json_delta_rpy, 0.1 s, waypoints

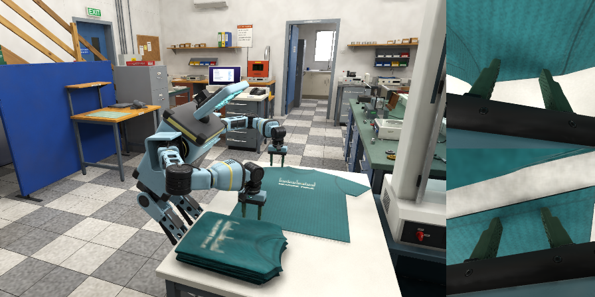R 494 -297 27, 0 0 -100, -100 0 0, 56. L 488 326 28, 1 0 -100, -100 -1 -1, 56. Base. Camera 756 -1327 696, -34 89 -32, 94 35 -1

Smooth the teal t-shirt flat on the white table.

{"right": {"position": {"x": -0.1, "y": 0.0, "z": -4.0}, "rotation": {"roll": 0.1, "pitch": 0.1, "yaw": 0.0}}, "left": {"position": {"x": -0.2, "y": 0.0, "z": -4.0}, "rotation": {"roll": 0.1, "pitch": -0.2, "yaw": 0.2}}, "base": {"forward": 0.0, "left": -0.2, "turn_left": 0.0}}
